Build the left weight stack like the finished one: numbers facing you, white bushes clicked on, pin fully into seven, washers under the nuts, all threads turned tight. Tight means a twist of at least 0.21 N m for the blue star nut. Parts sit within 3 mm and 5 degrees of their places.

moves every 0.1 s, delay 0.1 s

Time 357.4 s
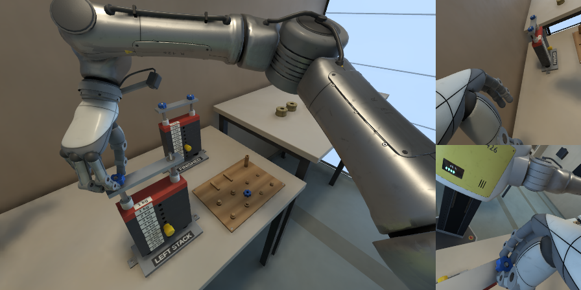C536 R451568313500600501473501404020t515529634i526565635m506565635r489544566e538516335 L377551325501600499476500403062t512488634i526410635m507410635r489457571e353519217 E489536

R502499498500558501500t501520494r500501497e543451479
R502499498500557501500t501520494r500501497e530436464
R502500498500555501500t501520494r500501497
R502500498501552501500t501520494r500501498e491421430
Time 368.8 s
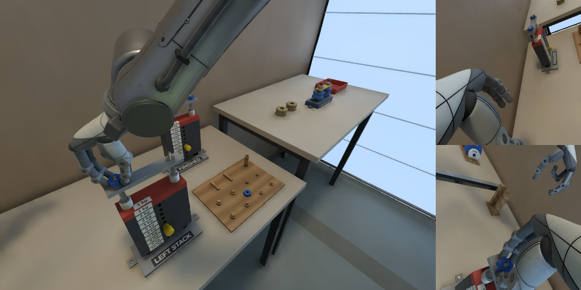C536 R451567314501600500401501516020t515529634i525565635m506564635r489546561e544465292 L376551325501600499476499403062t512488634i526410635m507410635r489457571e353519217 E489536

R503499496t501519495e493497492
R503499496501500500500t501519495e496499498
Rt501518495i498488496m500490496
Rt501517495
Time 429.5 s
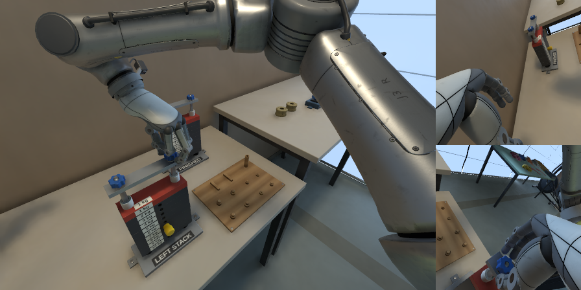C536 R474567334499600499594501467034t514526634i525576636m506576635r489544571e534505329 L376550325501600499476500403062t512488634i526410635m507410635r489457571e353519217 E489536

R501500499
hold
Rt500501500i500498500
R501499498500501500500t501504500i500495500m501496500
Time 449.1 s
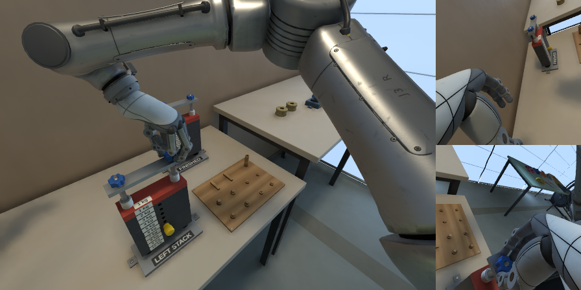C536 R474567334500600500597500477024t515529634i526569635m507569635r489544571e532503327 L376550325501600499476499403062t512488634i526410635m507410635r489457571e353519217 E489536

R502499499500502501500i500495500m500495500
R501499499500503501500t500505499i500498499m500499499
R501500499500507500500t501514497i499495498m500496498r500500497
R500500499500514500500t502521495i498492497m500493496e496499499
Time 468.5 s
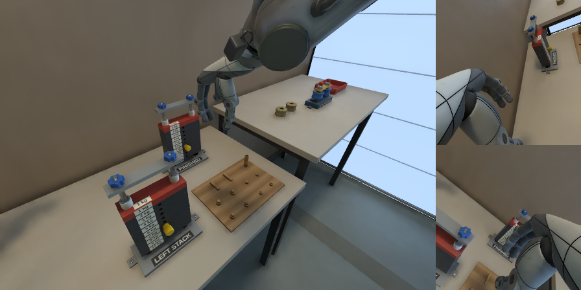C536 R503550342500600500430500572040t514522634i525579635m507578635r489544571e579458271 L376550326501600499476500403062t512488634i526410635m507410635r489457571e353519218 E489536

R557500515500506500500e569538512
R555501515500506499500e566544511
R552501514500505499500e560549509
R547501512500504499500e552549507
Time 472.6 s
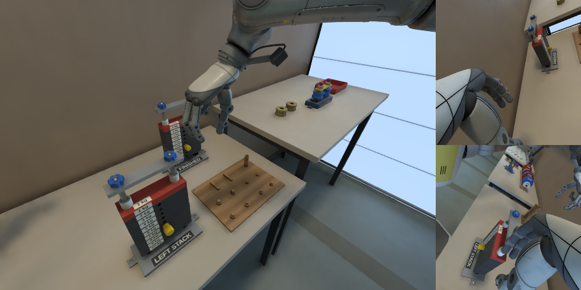C536 R496558340500600501413501450035t514525634i525576635m507576635r489543571e596499318 L376550325500600499476499403062t512488634i526410635m507410635r489457571e353519217 E489536

R480503493500481500500e471516522
R479503492500480500500e469518522
R477503492500480501500e467520522
R476505492500481501500
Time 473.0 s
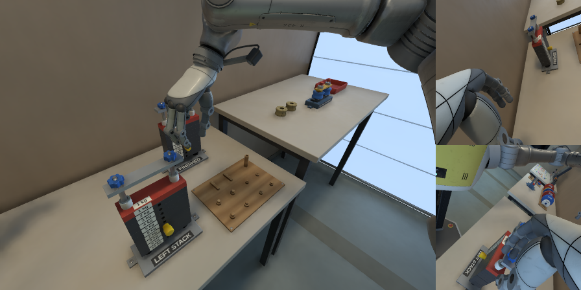C536 R487559337500600501431501427035t514525634i525576635m507576635r489543571e584505327 L376550325500600499476499403062t512488634i526410635m507410635r489457571e353519217 E489536

R476505492500483500500
R477505492500485500500
R481508493500489500500
R487512495500492500500
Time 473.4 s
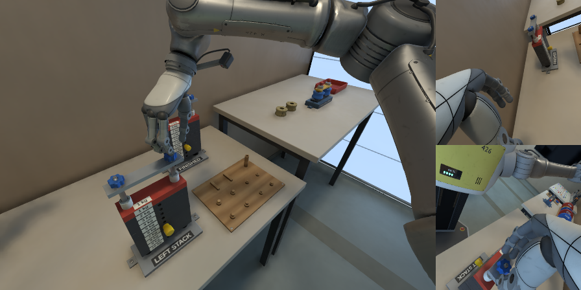C536 R476561334500600500450500413035t514525634i525576635m507576635r489543571e570511334 L376550325500600499476499403062t512488634i526410635m507410635r489457571e353519217 E489536

R495515497
R500515499e496507503
R502510499e499503501
hold
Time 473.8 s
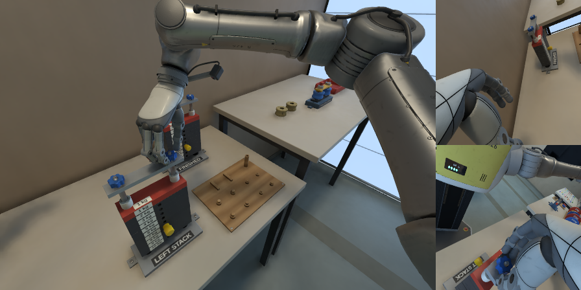C536 R474568334500600500455500411035t514525634i525576635m507576635r489543571e565514336 L376550325500600499476499403062t512488634i526410635m507410635r489457571e353519217 E489536

hold
hold
Rt500502500i500499500m500499500
R502499499500501500500t501505500i500495500m500495500
R501499499500502500500t501505500
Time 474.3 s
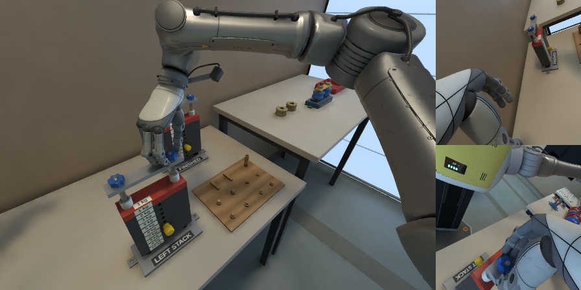C536 R474568334500600500455500411034t514525634i525576635m507576635r489543571e566514336 L376550325501600499476500403062t512488634i526410635m507410635r489457571e353519217 E489536

Rt501505500i500495500m500495500
R501499499500501500500t501504500i500495500m500495500
R501499499500501500500t500499500i500495500m500495500
R502500499500502500500i500498500m500500499
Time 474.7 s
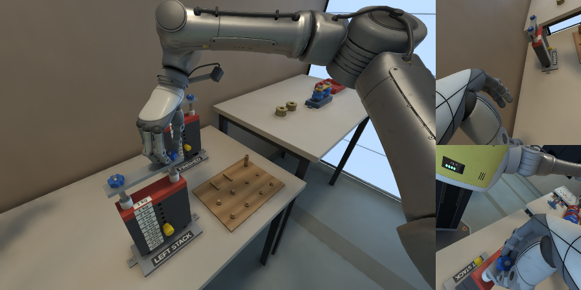C536 R474568334500600500453500412023t515530635i526569636m507569636r489543571e566514336 L376550325501600499476499403062t512488634i526410635m507410635r489457571e353519217 E489536

R502500499500504501500t502517495i499493498m499493497r500500499
R502500499500507501500t504534487i498485494m499485493r500500497
R502499499500512500500t506544479i497479491m499479490r500500497
R501499499500517500500t504535485i497483493m499483492r500500497
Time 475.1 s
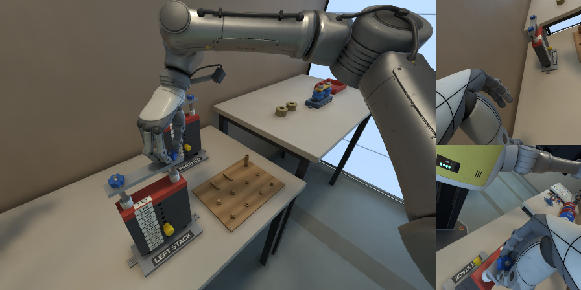C536 R474568333500600500446500416019t516532634i526566635m506568635r489543569e569513335 L376550325501600499476499403062t512488634i526410635m507410635r489457571e353519217 E489536

R501498499500522500500t503533486i496485494r500500497e515487492
R501498499500524500500t504537483i496483493m499482491r500500497
R500499499501524500500t505541480i496481492m500480490r500500497
R500499500501524501500t505541480r500501497e513481487
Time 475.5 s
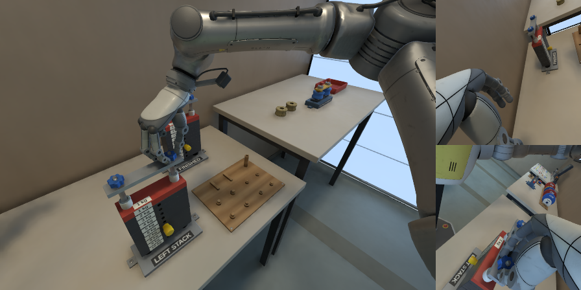C536 R474568333501600500426500433019t516532634i526566635m505568635r489543566e574509332 L376550325501600499476500403062t512488634i526410635m507410635r489457571e353519217 E489536

R501498500500524501500t505541480r500501497
R500498500500525501500t505541480r500501497
R500499501501524500500t504540481m499478490r500501498
R500498501501516500500t504540480i496484493
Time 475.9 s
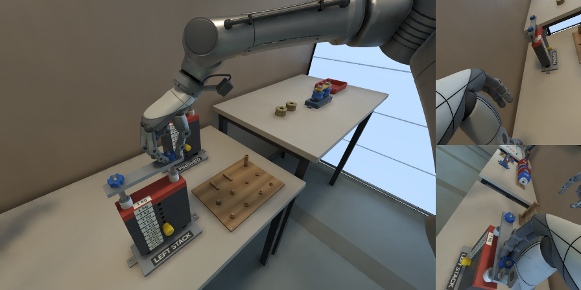C536 R474568333500600500406500465018t516533633i526564634m507569635r489545562e579498325 L376550325501600499476500403062t512488634i526410635m507410635r489457571e352519218 E489536

Rt504540481m499478489r500502499e499491494
Rt504540481
Rt504540481m500477489
R499498503501501501500t505543478i497483493m501475488
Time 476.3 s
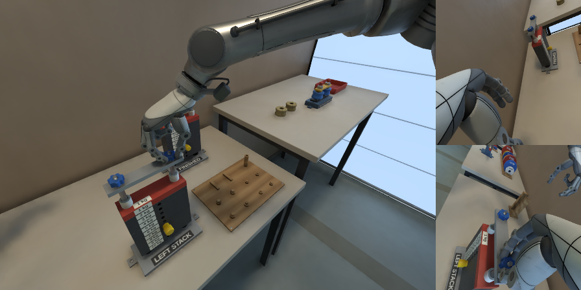C536 R474568333501600500404501473017t516533633i526563634m505569635r489547560e579496324 L376550326501600499476500403062t512488634i526410635m507410635r489457571e353519218 E489536

R499498504501506501500t505545476i497482492m502474486
R499498503500512500500t505546475
R499498503500518500500t504545475i495481491e493472481
R499498502501522500500t504545475m504475486
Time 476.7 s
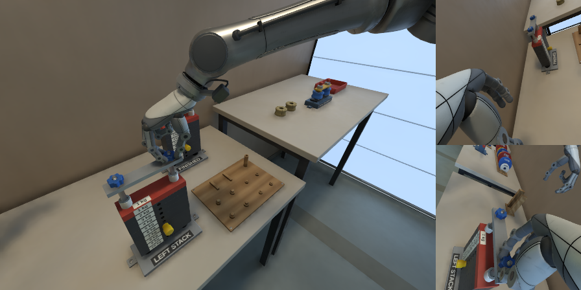C536 R474568333500600500402500481014t516534633i528563634m501567634r489547560e579493321 L376550326500600499476499403062t512488634i526410635m507410635r489457571e352519218 E489536

R499499502501524500500t504545475
R499499503501524500500t504545476
R500498503501516500500t504546475m500474486
Rt504546475i495484492
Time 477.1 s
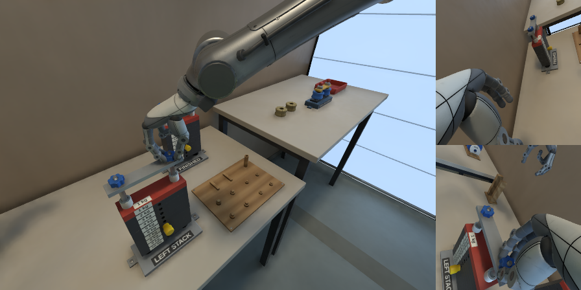C536 R473568333500600499401500512016t516534633i527561633m506569635r489547560e572477308 L376550326500600499476500403062t512488634i526410635m507410635r489457571e352519218 E489536

R501498505501502500500t504545475i496485493
Rt504545475i496486493m500472485
Rt506545474i495484492m500475487
Rt504536483i496488494m500480491
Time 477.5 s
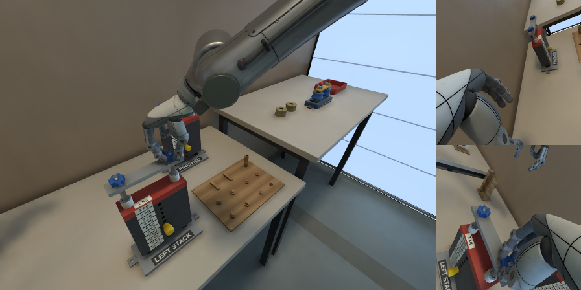C536 R474568333500600500402500518014t516535633i527560633m505570635r489547560e569473304 L376550326501600499476500403062t512488634i526410635m507410635r489457571e353519219 E489536

Rt501513496i499496498m500493497
Rt500499500i501500500m499499500
Rm501500500
Ri500501500m500500499
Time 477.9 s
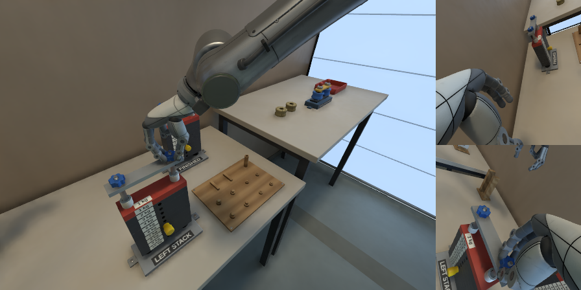C536 R474568333500600500402500518017t516533633i528562633m505571635r489547560e569472304 L376550326501600499476500403062t512488634i526410635m507410635r489457571e353519219 E489536

Rt500501499m500501500
Rt500500499i499501499m499503500
Rt499496500i499506500m500507501r500499503
Rt499494500i498511500m501507500r500497506
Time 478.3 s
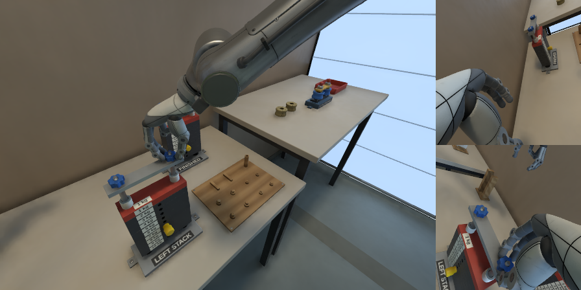C536 R474568334500600500402500519023t515530633i529565634m505572635r489547560e569472304 L376550326501600499476499403062t512488634i526410635m507410635r489457571e353519218 E489536

Ri498511501m501504500r500497507
Rt500498501i498506501m501500500r500498507
Ri499501501m501498500
R501498498r500500503
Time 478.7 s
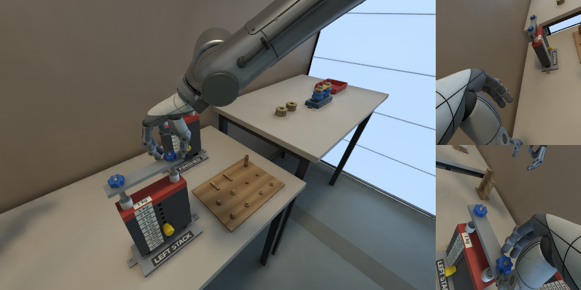C536 R474568334500600500402500519037t514524634i526577635m506578635r489543569e569472303 L376550325501600499476499403062t512488634i526410635m507410635r489457571e353519217 E489536

R501492499t500501500i500499500
R501485499
R498483496500497500500
R494487492500492500500
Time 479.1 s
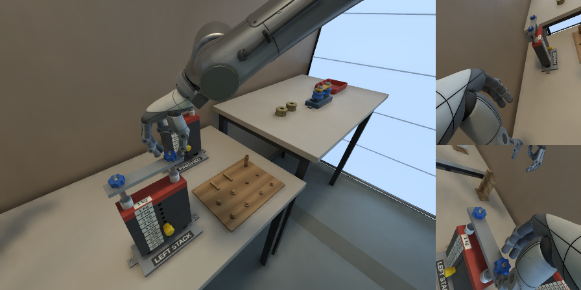C536 R474565334500600501402500519035t514525634i526576635m507576635r489543571e572473304 L376550325501600499476500403062t512488634i526410635m507410635r489457571e353519217 E489536

R489492489500487500500
R487496488499484500500e499523525
R487498487499482500500
R488499487500481500500
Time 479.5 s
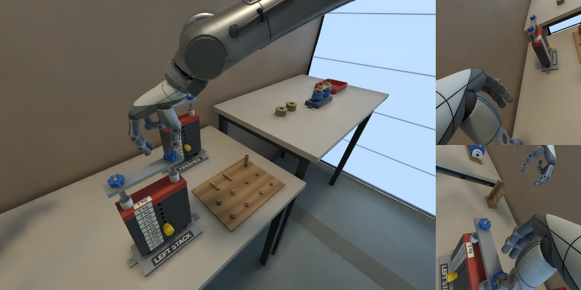C536 R469561330501600501400501502035t514525634i526576635m507576635r489543571e574480311 L376550325501600499476500403062t512488634i526410635m507410635r489457571e353519217 E489536

R490499488500481501500
R490498488499481501500
R490499489499481500500
R489500489500481500500e484522520
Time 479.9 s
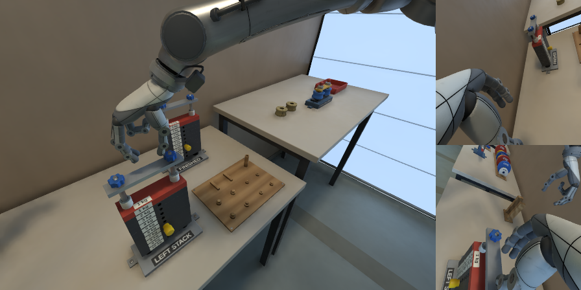C536 R463561325500600501404500472035t514525634i526576635m507576635r489543571e571492323 L376550325500600499476500403062t512488634i526410635m507410635r489457571e353519217 E489536

R489500489500481500500e482520517
R490499489499481500500e480519515
R490500488499480500500
R489500488500481501500
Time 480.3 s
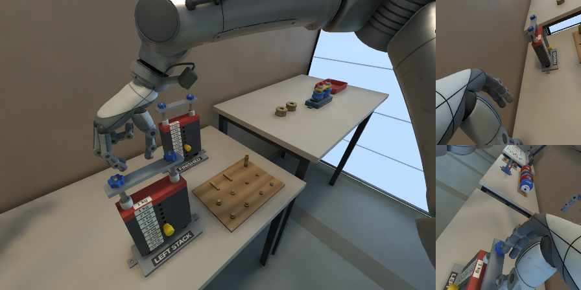C536 R459561321500600500414501449035t514525634i526576635m507576635r489543571e565498327 L376550325501600499476499403062t512488634i526410635m507410635r489457571e353519217 E489536

R488501488500482500500
R487501487500483500500
R488505488500486500500
R492510491500490500500e481510504
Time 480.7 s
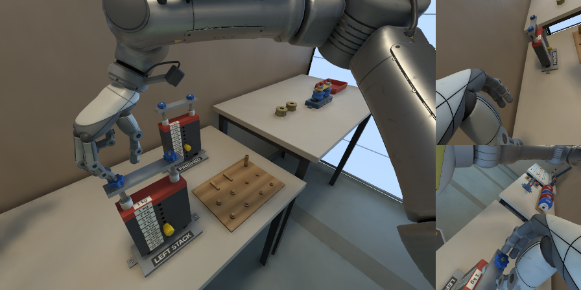C536 R454561316500600500430500428035t514525634i526576635m507576635r489543571e555505332 L376550325500600499476499403062t512488634i526410635m507410635r489457571e353519217 E489536

R497514494
R500515497
R502510499
hold
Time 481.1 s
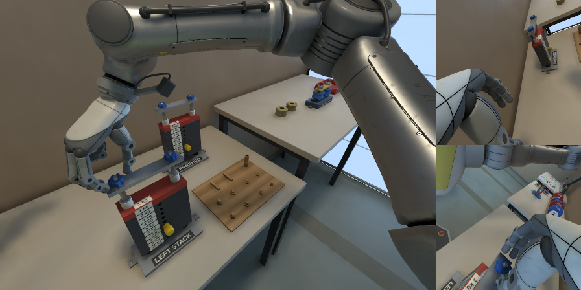C536 R451567314500600500437501422035t514525634i526576635m507576635r489543571e551508333 L376550325501600499476499403062t512488634i526410635m507410635r489457571e353519217 E489536

hold
hold
R501499499t501504500i500497500m500497500
Rt501505500i500496500m500495500
R501499499500501500500t501505500i500496500m500495500
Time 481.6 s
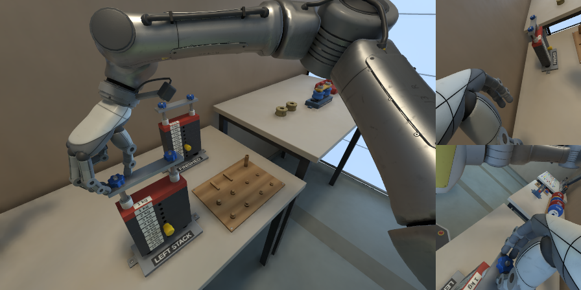C536 R451568314500600500437500422029t515528634i526574635m507574635r489543571e551509334 L376550325501600499476500403062t512488634i526410635m507410635r489457571e353519217 E489536

R501499499500502500500t501504500i500496500m500495500
Rt500499500i500496500m500495500
R502500499500501500500t500499500i500496500m500495500
R502500499500502500500i500495500m500500499
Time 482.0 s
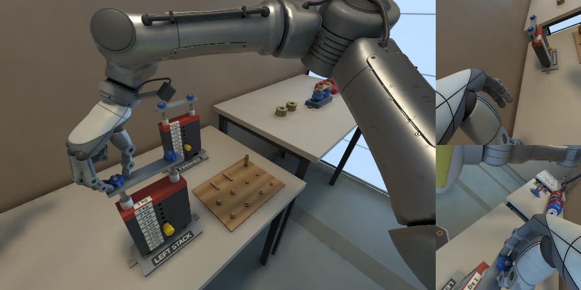C536 R451568314500600500435500424024t515529634i526569635m507569636r489543571e551508333 L376550325501600499476499403062t512488634i526410635m507410635r489457571e353519217 E489536

R502500499500504500500i500495500m500501500
R502499499500507501500t501510498i499496499m500494498
R501499500500512501500t503528490i498488495m499485494r500500498
R501499500500517500500t505543480i496480491m498478489r500500497e508480490
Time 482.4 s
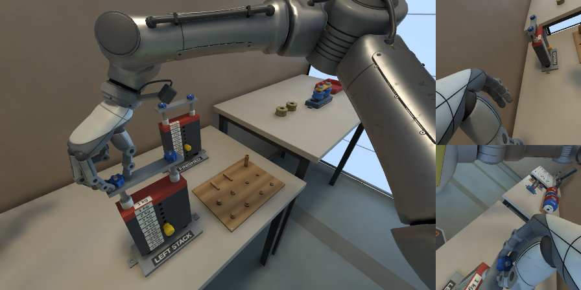C536 R451568314500600500430500429021t515530634i526567636m507568635r489543571e553507333 L376550325501600499476499403062t512488634i526410635m507410635r489457571e353519217 E489536

R501499499500521500500t506546476i496477489m498476487r500500497
R501499499501523500500t506545477i496476490m500476488r500500497
R500498500501525500500t506545477i496477490r500500497
R500499499501530500500t506545477i494479491r500500497e496449462
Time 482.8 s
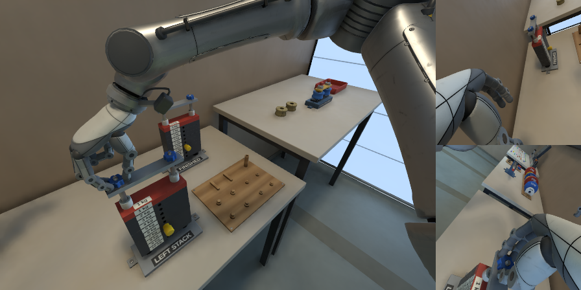C536 R451568314501600500412501453017t516533634i529564634m505567635r489543567e556497328 L376550325501600499476499403062t512488634i526410635m507410635r489457571e353519217 E489536

R500499498500533500500t506545477r500501497
R501498499501524501500t506545476r500501497
Rt505545476r500501497
Rt505545476
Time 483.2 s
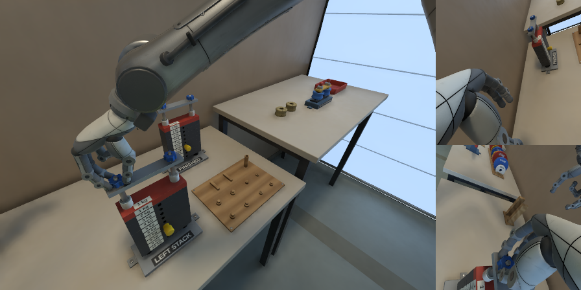C536 R451568314500600500401500486016t516533634i528564634m502565635r489544563e554478312 L376550325501600499476500403062t512488634i526410635m507410635r489457571e353519218 E489536

R500499501500501500500t505545477r500501498
Rt505544476i494479490m503477487
Rt505544476r500502499
Rt503535484i494484493m502481490r500501500
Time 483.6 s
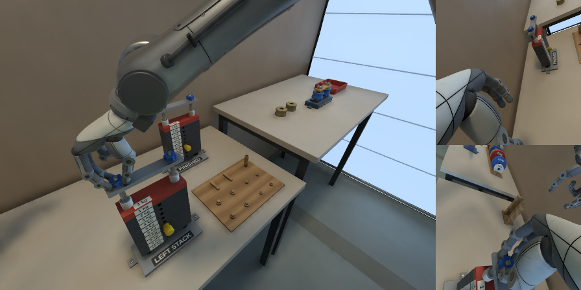C536 R451568314500600500401500487016t516533633i531563634m506567635r489546560e553477310 L376550326501600499476499403062t512488634i526410635m507410635r489457571e353519217 E489536

R501499498500499500500t501513496i496494498m499492497r500499500
R501499498500497500500t500499500i498500500m497499500
R500499499500492500500i499501500m498500500
R501499499500486500500
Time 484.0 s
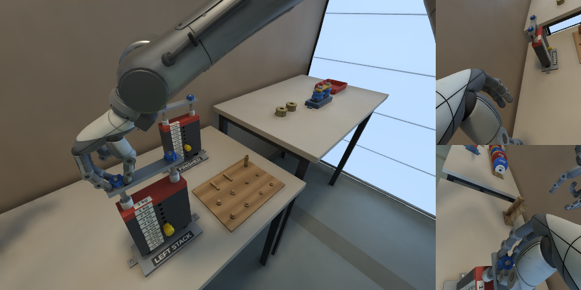C536 R451568314500600500401500484019t515530634i529565635m504567635r489545560e554478312 L376550325501600499476500403062t512488634i526410635m507410635r489457571e353519217 E489536

R501499500500480500500t500501500i499501500m499501500e507540535
R502499500500475500500t500499500i500503500m499503500
R502499499500470500500t499496500i499507500m500507500r500499503
R502499499500466500500t499494500i498510500m502508500r500499506e489550531
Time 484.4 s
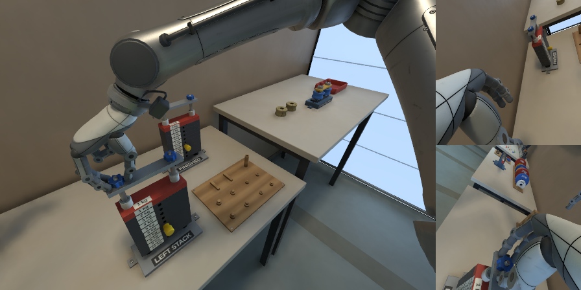C536 R451568314500600501411501455024t515529634i529568635m503569635r489545561e557492324 L376550325500600499476500403062t512488634i526410635m507410635r489457571e353519217 E489536

R501500499499465500500t499497500i498507500m503505500r500500507
R501500498499467500500i498502500r500499506
R501500498499479500500t500501500m502500500r500499505e482521509
hold
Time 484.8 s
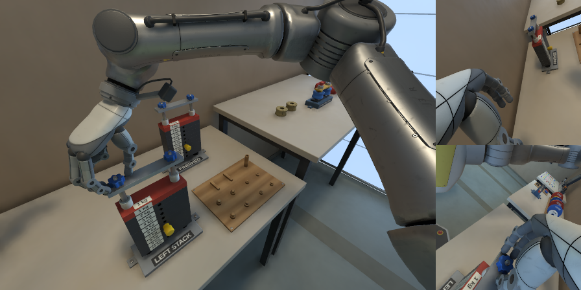C536 R451568314499600500440500420035t514525634i526576635m506576635r489543569e552510334 L376550325501600499476499403062t512488634i526410635m507410635r489457571e353519217 E489536

R502499498500498500500
hold
hold
R501499500500501499500t500501500m500498500
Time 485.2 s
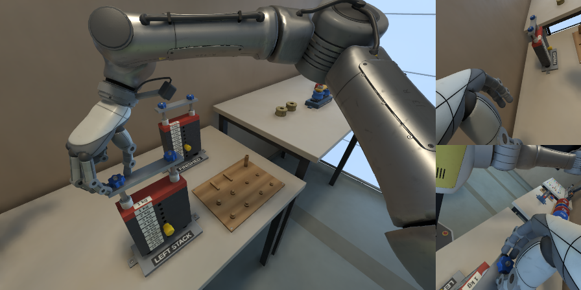C536 R451568314499600500443500418034t514525634i526575635m507576635r489543571e550511335 L376550325500600499476500403062t512488634i526410635m507410635r489457571e353519217 E489536

R501499499t501505500i500496500m500495500
R501499499500501500500m500495500
R501499499500502500500t501504500i500496500m500495500
Rt500499500i500496500m500495500
